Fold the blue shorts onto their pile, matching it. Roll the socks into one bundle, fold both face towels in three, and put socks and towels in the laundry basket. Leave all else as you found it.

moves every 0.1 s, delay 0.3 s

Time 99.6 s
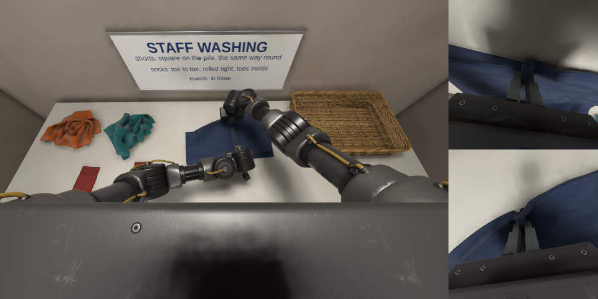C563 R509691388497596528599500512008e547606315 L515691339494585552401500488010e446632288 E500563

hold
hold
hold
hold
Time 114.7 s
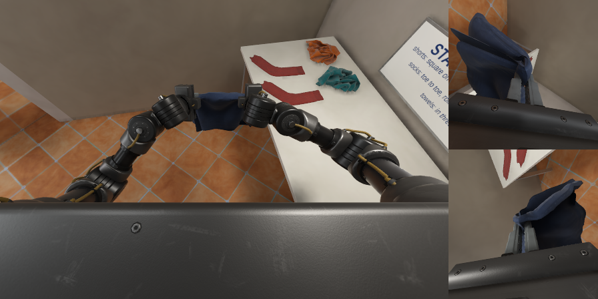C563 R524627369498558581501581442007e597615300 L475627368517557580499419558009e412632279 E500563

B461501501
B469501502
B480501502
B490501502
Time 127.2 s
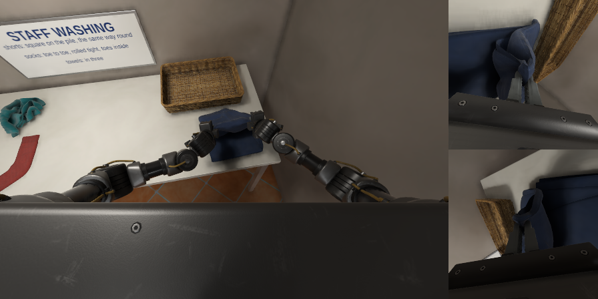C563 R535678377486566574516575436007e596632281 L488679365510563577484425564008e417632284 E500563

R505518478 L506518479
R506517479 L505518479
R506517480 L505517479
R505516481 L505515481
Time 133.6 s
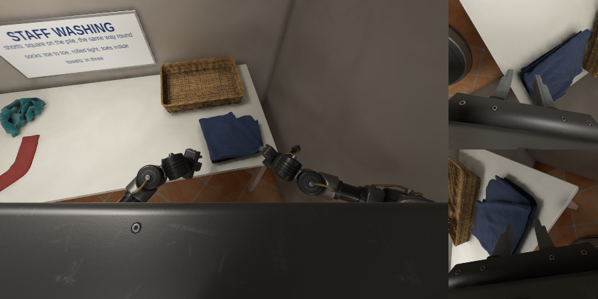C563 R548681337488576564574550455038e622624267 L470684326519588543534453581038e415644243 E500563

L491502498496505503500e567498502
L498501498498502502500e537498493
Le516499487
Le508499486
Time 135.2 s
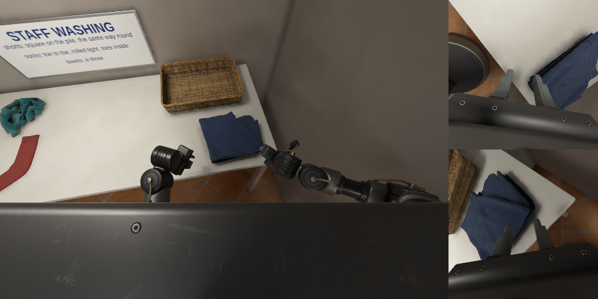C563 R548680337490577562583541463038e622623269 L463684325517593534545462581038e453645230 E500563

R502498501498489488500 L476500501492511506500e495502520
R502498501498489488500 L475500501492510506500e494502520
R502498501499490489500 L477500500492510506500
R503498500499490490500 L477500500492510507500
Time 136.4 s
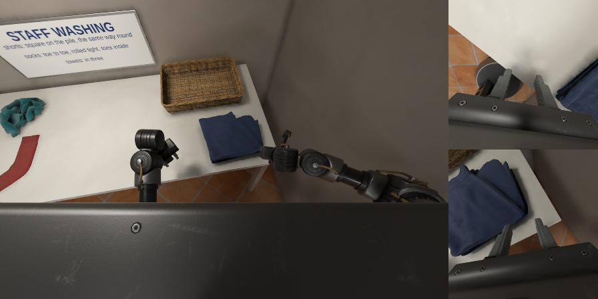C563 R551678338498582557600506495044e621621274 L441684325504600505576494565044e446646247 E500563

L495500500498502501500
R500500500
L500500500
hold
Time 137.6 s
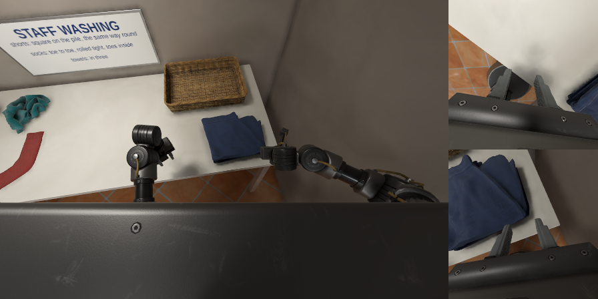C563 R551677338500583556600500500044e619623275 L436684325501600500579500561044e443645250 E500563

B500500548
R499500500 L499500500 B500500554
B500500559
B500500564
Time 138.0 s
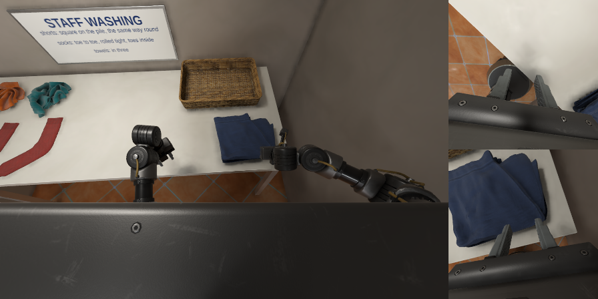C563 R551678338500583556600500501044e619622275 L436684325501600500579500561044e443646250 E500563

B500500568
B500500573
B500500575
R499500500 L500500499 B500500580
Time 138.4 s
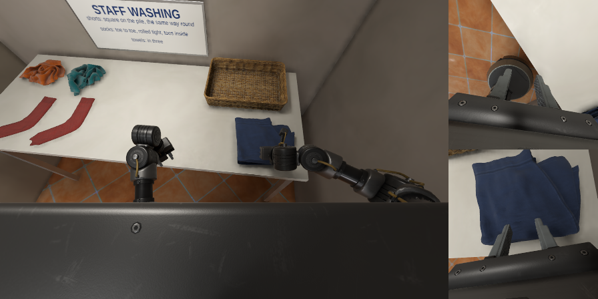C563 R551678338500583556600500501044e619622275 L436684325501600500579500561044e443645250 E500563

L499500499 B500500581
B500500585
B500500587
B500500589
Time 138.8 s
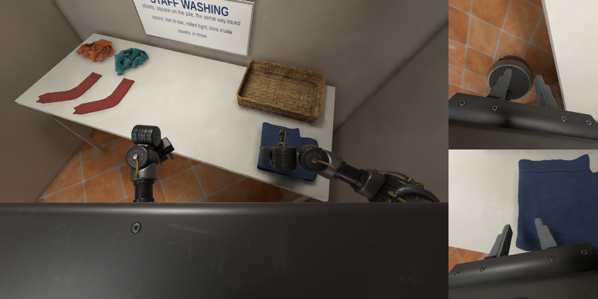C563 R551678338500583556600500501044e619622275 L436684325501600500579500561044e443646250 E500563

B500500589
B500500587
B500500589
B500500587
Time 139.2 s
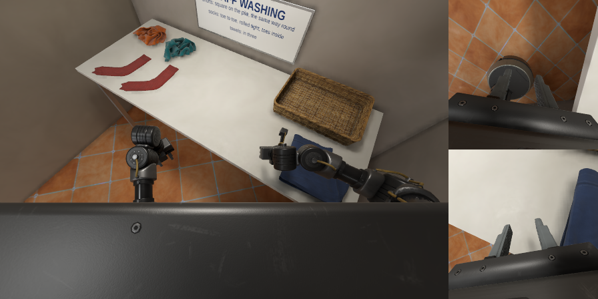C563 R551678338500583556600500501044e619622275 L436684325501600500579500561044e443645250 E500563

B500500585
B500500585
B500500581
B500500579
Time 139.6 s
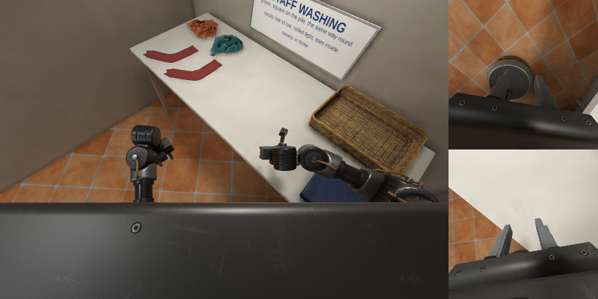C563 R551678338500583556600500501044e619623275 L436684325501600500579500561044e443646250 E500563

B500500576
B500500573
B500500567
B500500561
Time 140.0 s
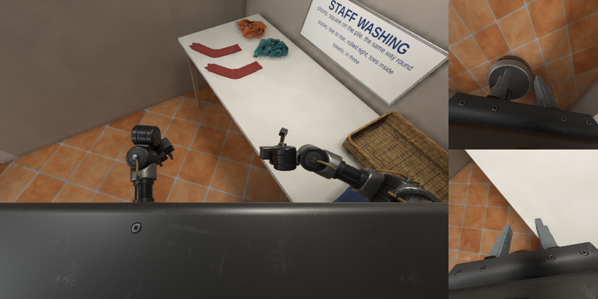C563 R551678338500583556600500501044e619623275 L436684325501600500579500561044e443646250 E500563

R501499500 L501500500 B500500557
B500500552
B500500545
B500500540
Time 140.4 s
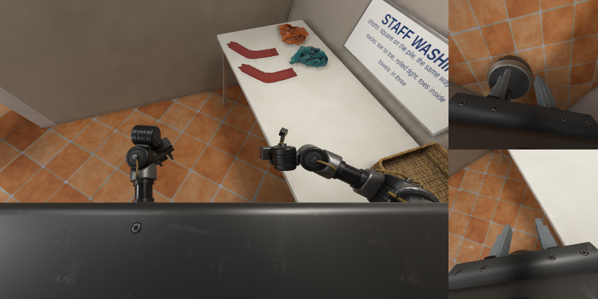C563 R551678338500583556600500501044e619623275 L436684325501600500579499561044e443646250 E500563

R501500499 B500500534
B500500527
L501499500 B500500520
B500500513
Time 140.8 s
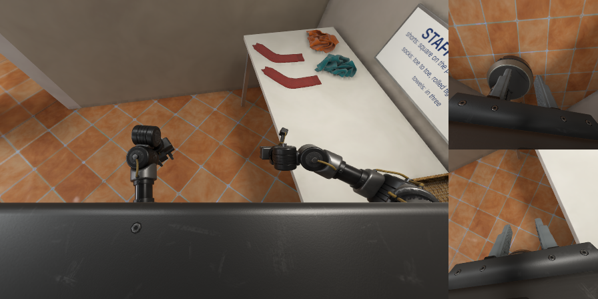C563 R551677338500583556600500501044e619623274 L436684325501600500579499561044e443646250 E500563

R501500500 L501500501 B500500506
L501500501 B501500501
B505500500
B510500500
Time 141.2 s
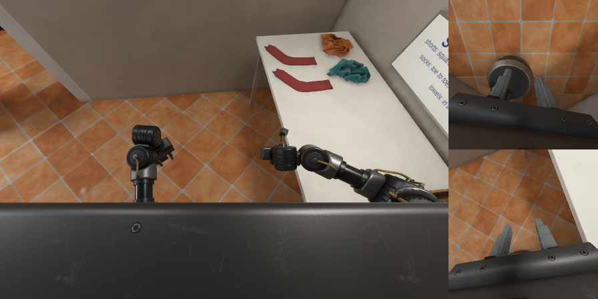C563 R551677338500583556600500501044e620622275 L436684325501600500579499561044e443646250 E500563

B515500500
B520500499
B525500499
B530500500
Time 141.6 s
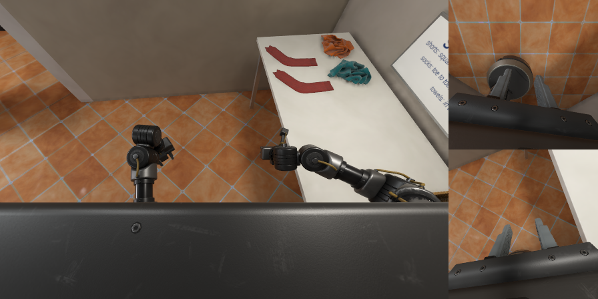C563 R551677338500582557600500501044e619622275 L436684326501600500579499561044e443646251 E500563

B534500500
B539500500
B543500500
B547500500
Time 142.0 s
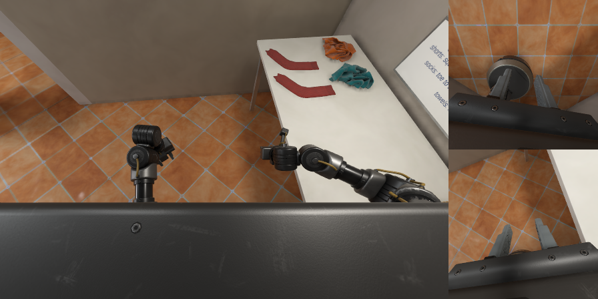C563 R551677338500582557600500501044e619622275 L436684326501600500579499561044e443646251 E500563

B550500500
B555500499
B558500499
B562500500
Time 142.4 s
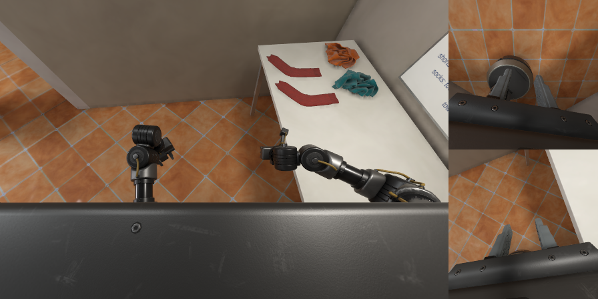C563 R551677338500582557600500501044e620622275 L436684326501600500579500561044e443646251 E500563

B564500500
B567500500
B570500500
B571500500
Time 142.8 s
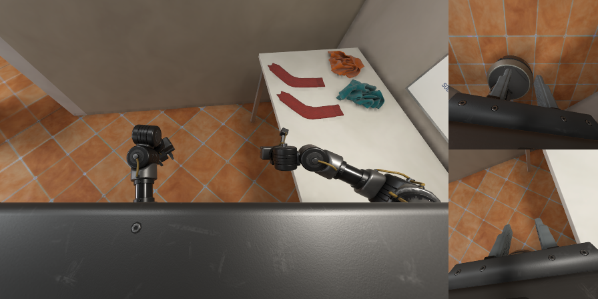C563 R551677338500583556600500501044e619622275 L436684325501600500579500561044e443645250 E500563

B572500500
B575500499
B576500500
B577500500
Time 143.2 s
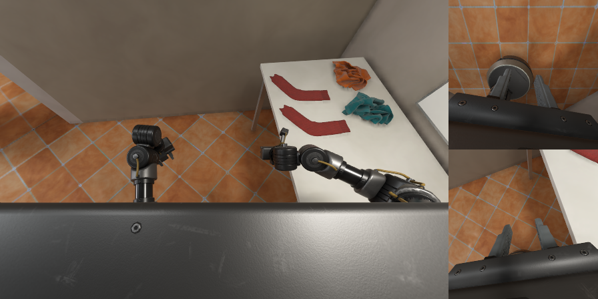C563 R551677338500583557600500501044e619622275 L436684326501600500579500561044e443646251 E500563

B578500500
B578500499
B577500499
B579500500
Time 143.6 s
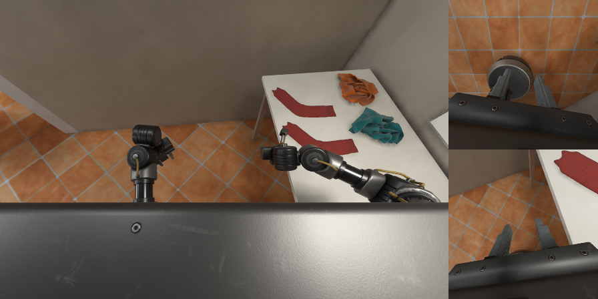C563 R551677338500583556600500501044e619622275 L436684326501600500579500561044e443645250 E500563

B577500500
B576500500
B574500500
B574500500
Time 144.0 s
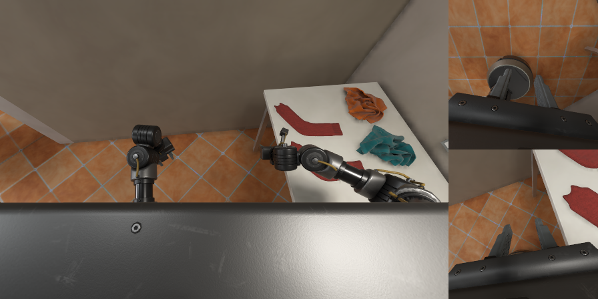C563 R551677338500583556600500501044e619622275 L436684326501600500579500561044e443645250 E500563

B571500500
B568500499
B567500500
B564500500
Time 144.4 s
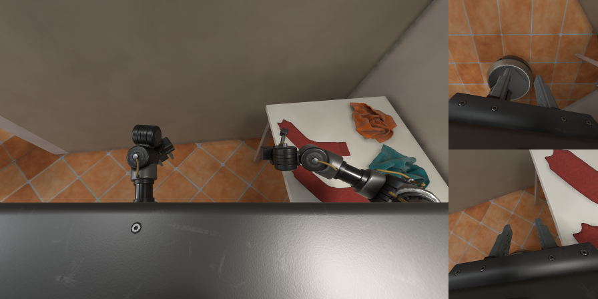C563 R551678338500583556600500501044e620622274 L436684325501600500579500561044e443645250 E500563

B562500500
B558500499
B554500500
B550500500
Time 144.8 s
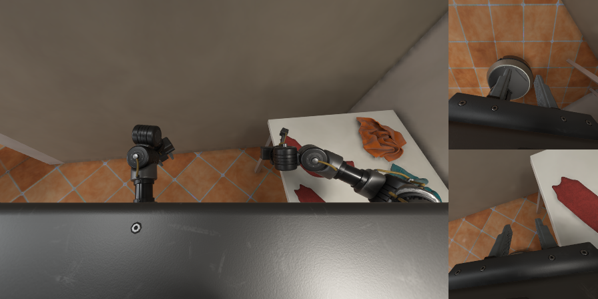C563 R551678338500583556600500501044e619622274 L436684325501600500579500561044e443645250 E500563

B546500500
B542500500
B538500500
B534500500
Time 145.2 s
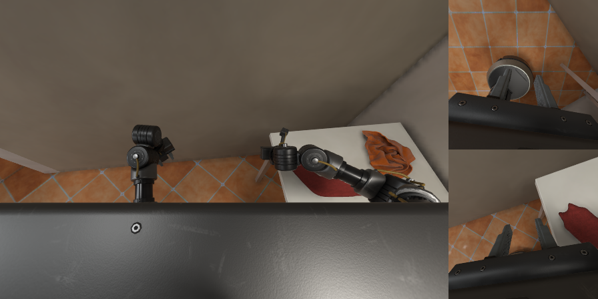C563 R551678338500583556600500501044e619622274 L436684325501600500579500561044e443645250 E500563

B529500500
B524500500
B520500500
B515500500
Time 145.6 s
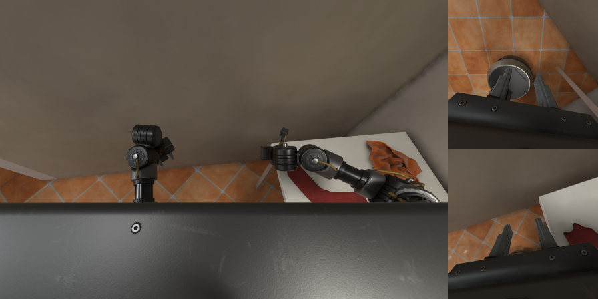C563 R551678338500583556600500501044e619622274 L436684325501600500579500561044e443645250 E500563

B510500500
hold
B501500497
B500500491
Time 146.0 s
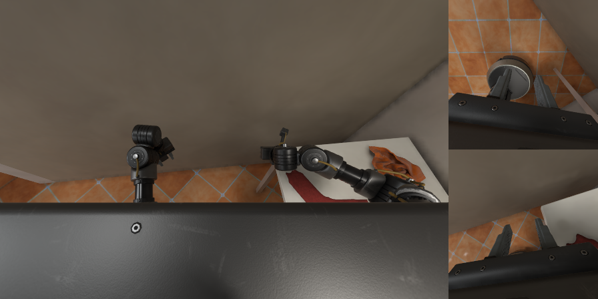C563 R551678338500583556600500501044e619622274 L436684325501600500579500561044e443645250 E500563

B500500482
B500500474
R501500500500501500500 B500500466
B500500458
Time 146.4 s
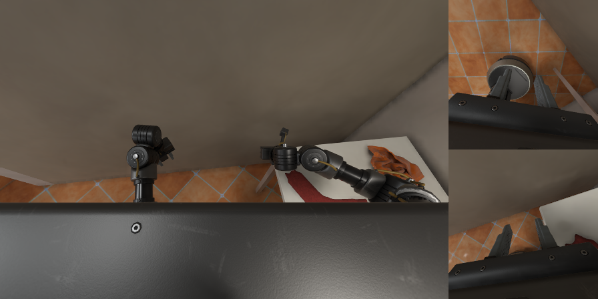C563 R551677338500583556600499501044e620622275 L436684326501600500579499561044e443646251 E500563

R501500499 L501500500500501500500 B500500450
B500500443
B500500437
R501500500 B500500432
